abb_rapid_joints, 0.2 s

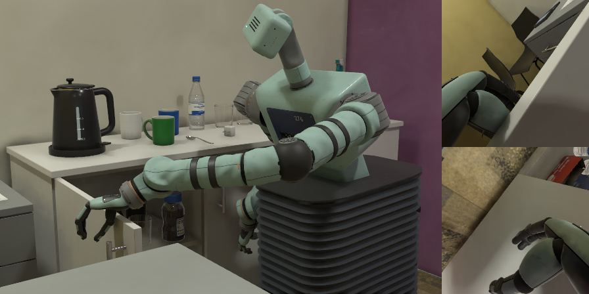R joints -27 16 -13 115 15 -101 65, 47 -329 371, -83 -16 -54, 54 -49 -68, 59, tips 13 4 105, 17 75 105, 4 76 105. L joints 100 36 -73 65 -148 37 -140, 802 4 670, 31 -18 -93, -84 40 -36, 16, tips 13 -25 105, 18 -54 105, 4 -54 105. Torso joints 30. Camera 1259 1123 1097, -58 -79 -19, -81 59 0
T_ROB_R: MoveAbsJ [-27.4,15.6,-12.8,114.7,15.2,-101.5,64.6], vmax, fine, tool0;
T_ROB_R: g_MoveTo 59.3;
T_ROB_R: Set_thumb [12.8,3.7,104.7];
T_ROB_R: Set_index [17.4,75.4,105.1];
T_ROB_R: Set_middle [3.7,75.8,105.2];
T_ROB_L: MoveAbsJ [100.4,36.4,-73.2,64.8,-148.2,36.8,-139.6], vmax, fine, tool0;
T_ROB_L: g_MoveTo 15.5;
T_ROB_L: Set_thumb [12.7,-25.5,104.6];
T_ROB_L: Set_index [17.6,-53.7,105.3];
T_ROB_L: Set_middle [3.6,-53.5,105.4];
Set_torso [30.2];

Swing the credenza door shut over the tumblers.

T_ROB_R: g_MoveTo 60.2;
T_ROB_R: Set_thumb [12.9,3.3,104.7];
T_ROB_R: Set_index [17.4,75.5,105.1];
T_ROB_R: Set_middle [3.3,75.9,105.3];
T_ROB_L: MoveAbsJ [98.0,44.0,-73.8,79.8,-147.9,36.6,-140.0], vmax, fine, tool0;
T_ROB_L: g_MoveTo 16.3;
T_ROB_L: Set_thumb [12.4,-24.7,104.9];
T_ROB_L: Set_index [17.6,-53.9,105.3];
T_ROB_L: Set_middle [3.6,-53.7,105.4];
